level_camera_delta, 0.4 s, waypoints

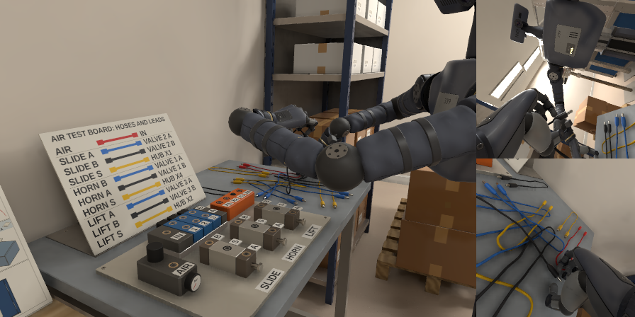R 263 410 1270, 0 100 0, -95 0 31, 13, tips 17 26 106, 17 66 108, 6 43 74, -10 40 66, -21 39 59. L 196 194 1002, 49 56 67, -80 59 9, 1, tips 20 -35 107, 18 -57 109, 6 -45 62, -10 -43 56, -22 -42 51. Base. Camera 1251, 0 25 97, 100 0 0

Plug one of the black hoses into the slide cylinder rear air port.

R510506498500500500501t500500500i500501500m500500500r500500500l500500500 L500500500500500500499t500489494i502509494m500500500r499500500l500500500 B500500500
